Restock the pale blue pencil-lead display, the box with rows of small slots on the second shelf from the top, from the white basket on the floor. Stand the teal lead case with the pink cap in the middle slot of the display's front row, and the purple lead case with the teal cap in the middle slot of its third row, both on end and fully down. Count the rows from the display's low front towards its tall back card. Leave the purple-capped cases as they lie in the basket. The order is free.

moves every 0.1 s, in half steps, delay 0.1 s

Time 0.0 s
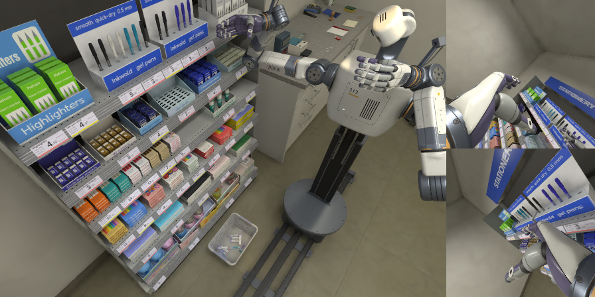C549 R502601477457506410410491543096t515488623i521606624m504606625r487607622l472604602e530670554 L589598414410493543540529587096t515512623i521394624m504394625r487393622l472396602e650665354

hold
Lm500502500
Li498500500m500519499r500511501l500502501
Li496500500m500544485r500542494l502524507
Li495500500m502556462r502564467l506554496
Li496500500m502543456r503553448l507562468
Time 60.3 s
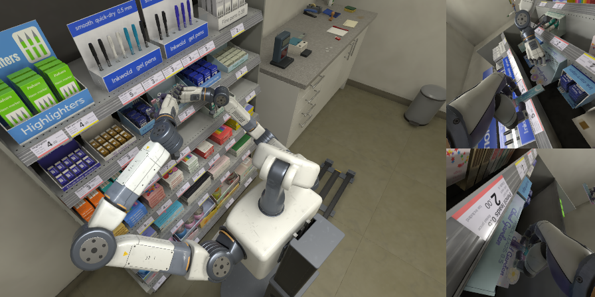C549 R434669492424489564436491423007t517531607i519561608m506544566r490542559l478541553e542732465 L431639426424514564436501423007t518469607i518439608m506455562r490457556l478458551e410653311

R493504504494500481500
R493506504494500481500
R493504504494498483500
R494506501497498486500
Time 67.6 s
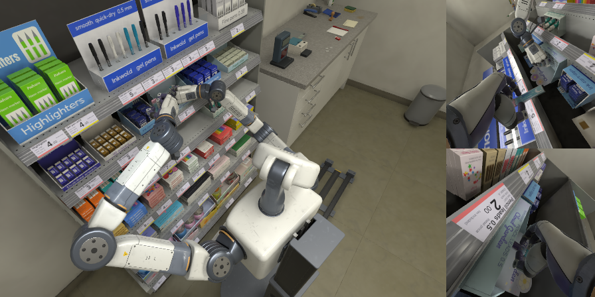C549 R432674492427510568432501427007t517530607i518560608m506544566r490542559l478541553e539723467 L431639426424514564436501423007t516469607i518439608m506455562r490457556l478458551e410653311

R500496500
R500494500
R500492500
R500494500
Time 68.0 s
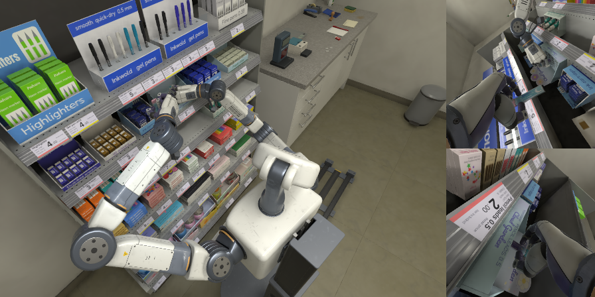C549 R432673492427509568432501427007t517530607i518560608m506544566r490542559l478541553e539722468 L431639426424514564436501423007t516468606i518439608m506455562r490457556l478458551e410653311

R500496500
hold
R500498500 Lt501497498
hold
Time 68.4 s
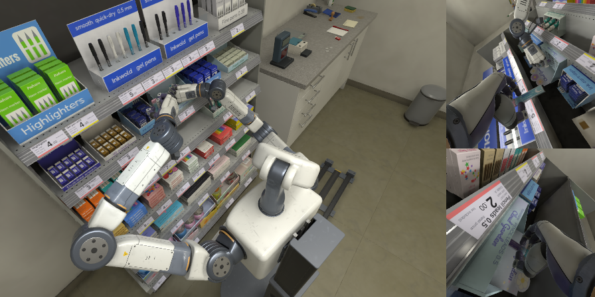C549 R432672492427509568432501427007t517530607i518560608m506544566r490542559l478541553e539722468 L431639426424514564436501423007t516468606i518439608m506455562r490457556l478458551e410653311

hold
hold
R502500500500500502500
R504502499499500506500
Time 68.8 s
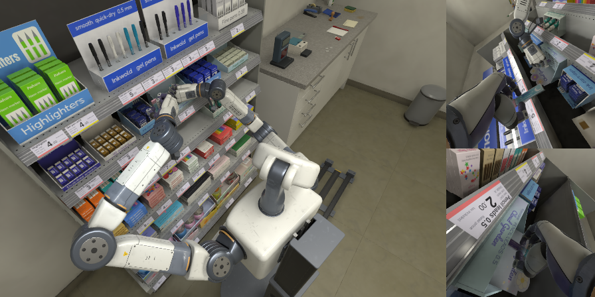C549 R432672492427509568432501427007t517530607i518560608m506544566r490542559l478541553e539722468 L431639426424514564436501423007t517469607i518439608m506455562r490457556l478458551e410653311

R504504501
R502506500
R500508500502500500500
R500508500
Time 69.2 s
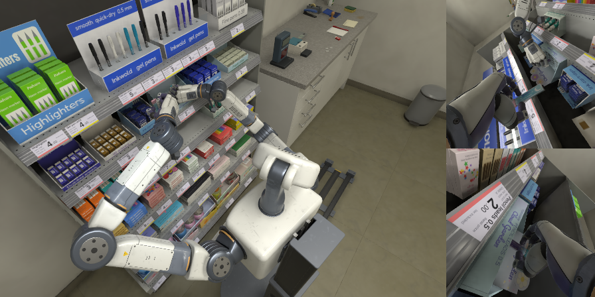C549 R432673492427508568432499427007t517530607i518560608m506544566r490542559l478541553e540724467 L431639426424514564436501423007t517469607i518439608m506455562r490457556l478458551e410653311

R500506500
R500506500
R500508500
R500508500502500500500
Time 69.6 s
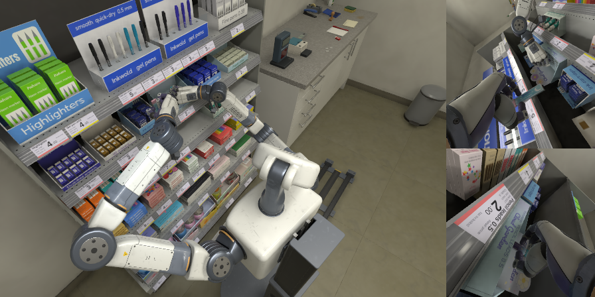C549 R432674492427507568432499427007t517530607i518560608m506544566r490542559l478541553e540724467 L431639426424514564436501423007t517469607i518439608m506455562r490457556l478458551e410653311

R500508500
hold
hold
hold
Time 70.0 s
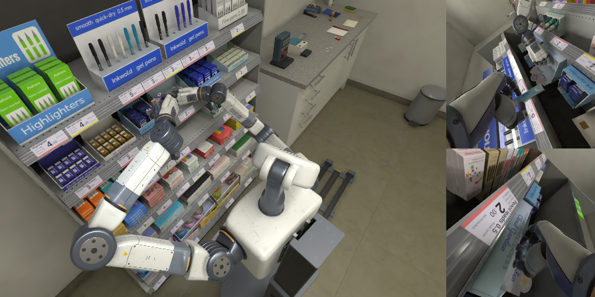C549 R432675492427507568432500427007t517530607i518560608m506544566r490542559l478541553e541725467 L431639426424514564436501423007t517469607i518439608m506455562r490457556l478458551e410653311

Ri500498499 Lt499498499
Rt499500500i500499500 Li501506497
Rt500498500i500502500 Li501505497m500500501
Rt500495501i500505500 Lt500499499r500500501l501501501
Rt499489500i498513500m500500502r500500502l500500501 Lm500500502
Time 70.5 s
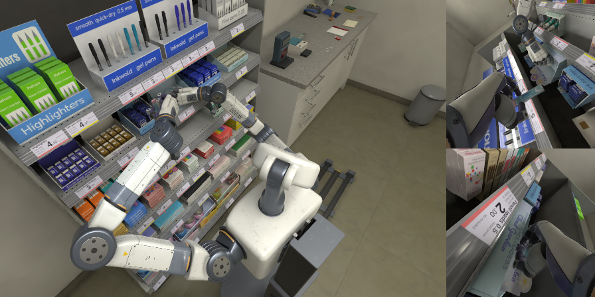C549 R432675492427507568432500427008t517530607i518561608m506544566r490542559l478541553e541725467 L431639426424514564436501423007t517469607i518439608m506455563r490457556l478458551e410653311

Rt499492500m500499505r500498503l501498503 Lr500500502
Rm500500506r500498504 Ll500500501
Rt500499499m500500505r500498504l500500502 Lt499499499m500501501
R503498495m500500504l500500502 Li501504498
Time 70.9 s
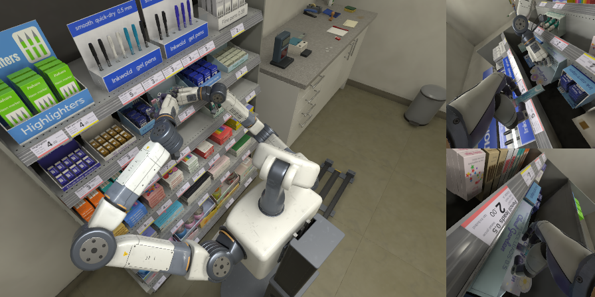C549 R432675492427507568432500427023t516521607i516573608m506544571r490540562l479539556e541725467 L431639426424514564436501423007t517469607i518439608m506455564r490457558l478459552e410653311

R512498489r500500502 Lr500501501
R526498478r500500502l500500502 Lm500500501l501500501
R540498469l500500502
R559492454 L503502505502500502500
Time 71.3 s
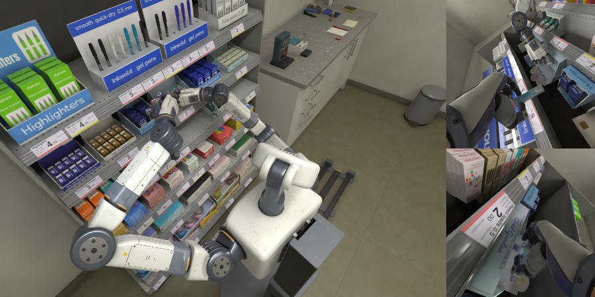C549 R436675489427507568432500427023t517521606i516573608m506543574r490540565l478539558e542726467 L431639426424514564436501423007t517469607i518439608m506456566r490458559l478459553e410653311

R579488439r500501501 L508508517504500501500
R593476447500500498500 L512516534507500505500
R600462470 L515522548512500506500
R599448504497498497500 L518528562514498507500
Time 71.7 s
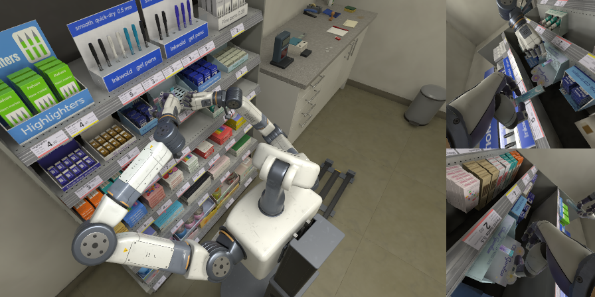C549 R451671479427507568432501427023t517521606i516574608m506543574r490540566l478539559e552728469 L433641430424510564436502423007t517469607i518439608m506456566r490458559l479459553e410653314

R594440534e553462515 L522532573518498508500
R588436554495496497500e544460513 L524534579518498508500
R585436559497496497500e535460511 L524536579520500508500
R585432561497496497500e535452511 L524536579521500510500
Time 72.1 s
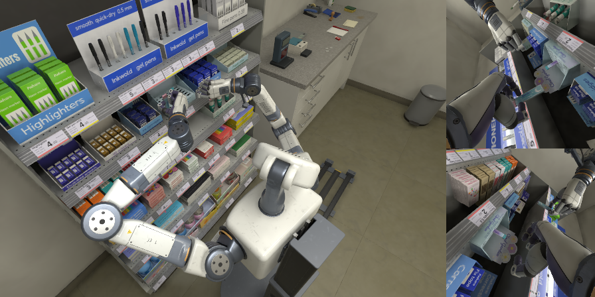C549 R470660485426510566433500425023t517521606i516574608m506543574r490540566l478539559e563721472 L437647445423499564437508423007t517469607i518439608m506456566r490458559l479459553e410655328

R585432559497496497500e533448509 L524536579521500510500
R582436555e524452507 L524534579521498510500
R572444549498498498500e515456505 L524536579521498510500
R561454544498498498500 L524538579519500510500
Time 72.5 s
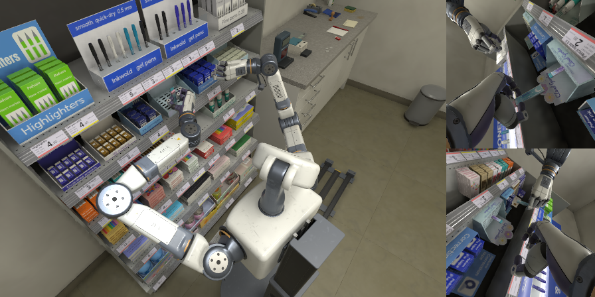C549 R486647497424512564435500424023t517520606i516574608m506543574r490540566l478539559e569712474 L442653460423486562436515424007t517469607i518439608m506456566r490458559l479459553e411662346

R547462535 L520536580519500510500
R536472525500500498500 L512536573516500509500e524548570
R526480517500500498500 L502536563514500507500e520542555
R515488511 L492530547509500504500e512534534
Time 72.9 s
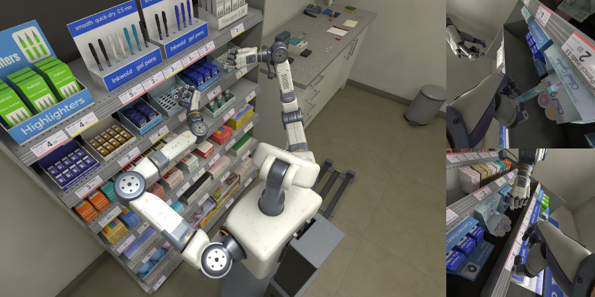C549 R495640503424514563436500423023t517521606i516574608m506543574r490540566l478539559e571705474 L445660475424474559436520426007t517469607i518439608m506456566r490458559l479459553e415672362

R505494505 L485526534e507526521
L482522522502500502500
L487516513
L490512508
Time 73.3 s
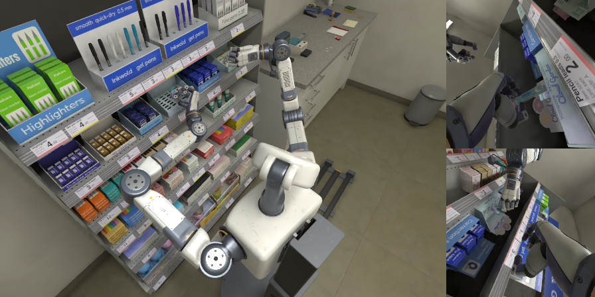C549 R496639504424514563436500423023t517521606i516574608m506543574r490540566l478539559e571704474 L442665482424471558436521427007t517469607i518439608m506456566r490458559l479459553e417677367

L493506506
L497504503
hold
hold
hold
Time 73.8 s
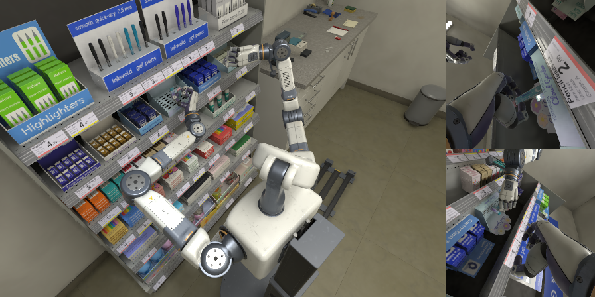C549 R496639504424514563436500423023t517521606i516574608m506543574r490540566l478539559e571704474 L441666483424471558435521427007t517469607i518439608m506456566r490458559l479459553e417679367

L500502500502500498500
L500506498503502495500
L501508496503502495500
L501508496t501499499
L501504496
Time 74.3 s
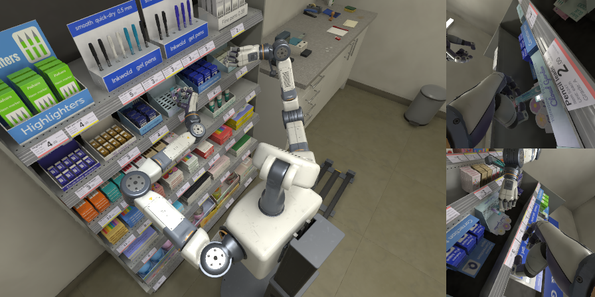C549 R496639504424514563436500423023t517521606i516574608m506543574r490540566l478539559e571704474 L441667482424472559435524427007t517469607i518439608m506456566r490458559l479459553e416681367

L501504496
L501502494
L501502494
L498502492
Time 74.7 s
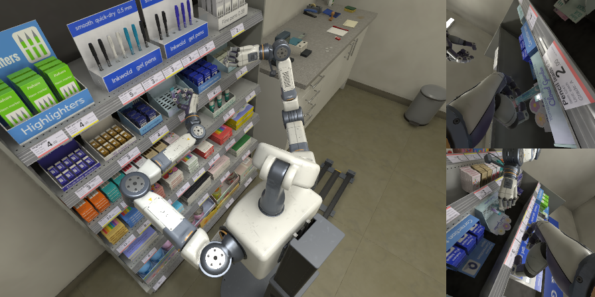C549 R496639504424514563436500423023t517521606i516574608m506543574r490540566l478539559e571704474 L441668481424472559435524428007t518469607i518439608m506456566r490458559l479459553e416681367

L496502493
hold
L496502501498500498500
L497504505493500497500
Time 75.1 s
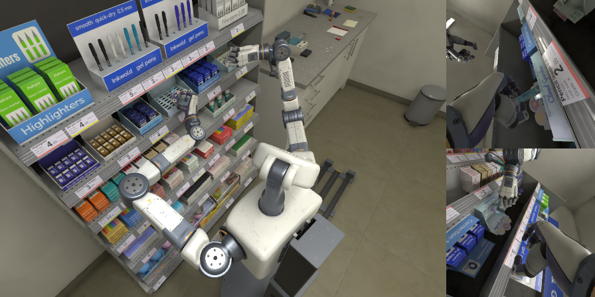C549 R496639504424514563436500423023t517521606i516574608m506543574r490540566l478539559e571704474 L441668480424472559435524428007t518469607i518439608m506456566r490458559l479459553e415681366

L495504507489498496500
L498502509487498497500
L500502508489500496500
hold
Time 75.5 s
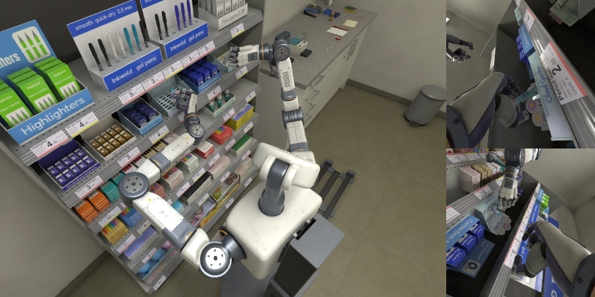C549 R496639504424514563436500423023t517521606i516574608m506543574r490540566l478539559e571704474 L440669481423477559437521426007t518469607i518439608m506456566r490458559l479459553e416680366

L498500502498500498500
hold
L500500500
L500500500498500500500
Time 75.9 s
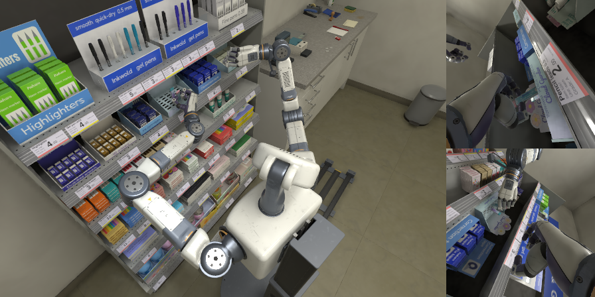C549 R496639504424514563436500423023t517521606i516574608m506543574r490540566l478539559e571704474 L440669482423480560437519425007t518469607i518439608m506456566r490458559l479459553e416679366

L499500504489498498500
L496500509481498496500e514462499
L498500511476498493500
L498500511477500491500
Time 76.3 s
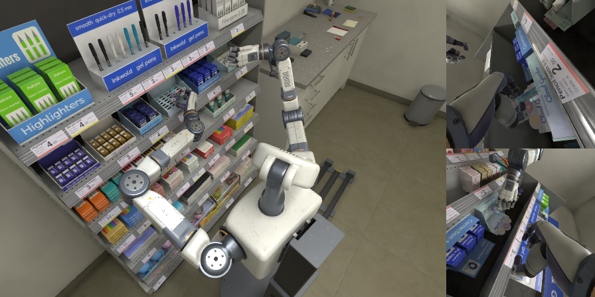C549 R496639504424514563436500423023t517521606i516574608m506543574r490540566l478539559e571704474 L440670483422484561438515423007t518469607i518439608m506456566r490458559l479459553e417675366

L498502509479500490500
L493504508481500490500
L495506507483500489500
L495506507483502489500
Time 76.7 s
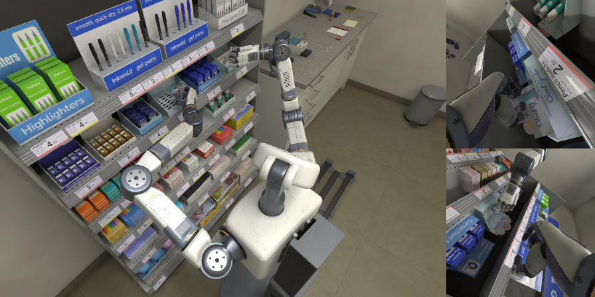C549 R496639504424514563436500423023t517521606i516574608m506543574r490540566l478539559e571704474 L439671485421498562438508422007t518469607i518439608m506456566r490458559l479459553e420669366

L497506507486502493500
L497506505491500496500
L500508502
L500506500498500498500
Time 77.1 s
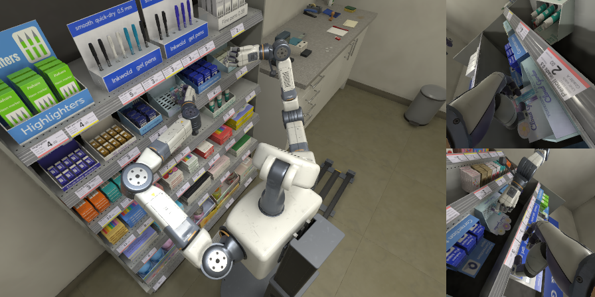C549 R497639504424514563436500423023t517521606i516574608m506543574r490540566l478539559e571704474 L438672486422508562438504421007t518469607i518439608m506456566r490458559l479459553e421666366

L500506500
L500506500
L500508500
L500508502498500502500
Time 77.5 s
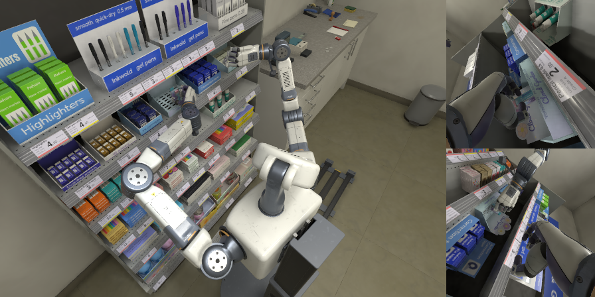C549 R496639504424514563436500423023t517521606i516574608m506543574r490540566l478539559e571704474 L438674486422509562438503421007t518469607i518439608m506456566r490458559l479459553e421667366

hold
hold
hold
Lt499499499i500503499
Li500501500
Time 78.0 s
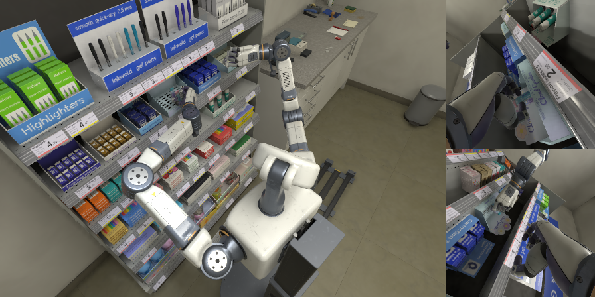C549 R496639504424514563436500423023t517521606i516574608m506543574r490540566l478539559e571704474 L438675487422508562438502421007t518469607i518439608m506456566r490458559l479459553e421667366

Lt500501500i500499500
Lt500504500i500497500
Lt500506502i500495500
Lt499512501i499488499m500501504r500501503l500501502
